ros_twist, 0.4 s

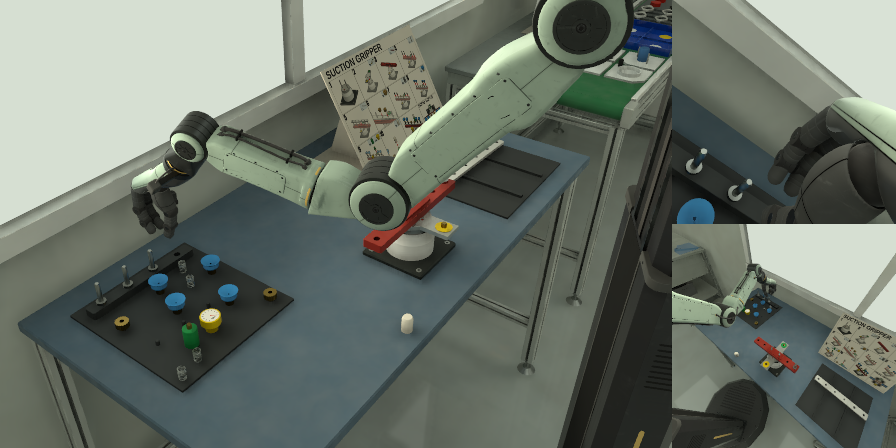R 784 -95 130, -1 0 -100, 91 -42 -1, 20, tips 20 37 148, 31 76 150, 8 75 150, -13 48 80. Base. Camera 202 921 916, 18 -80 -57, -98 -21 -1

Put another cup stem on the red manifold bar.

twist: {linear: {x: 0.057, y: 0.031, z: -0.041}, angular: {x: 0.00, y: 0.00, z: 0.00}}
gripper: {position: 0.020}
thumb: {thumb_x: 0.000, thumb_y: 0.000, thumb_z: 0.000}
index: {index_x: 0.000, index_y: 0.000, index_z: 0.000}
middle: {middle_x: 0.000, middle_y: 0.000, middle_z: 0.000}
ring: {ring_x: 0.000, ring_y: 0.000, ring_z: 0.000}
cmd_vel: {linear: {x: 0.000, y: 0.000}, angular: {z: 0.000}}
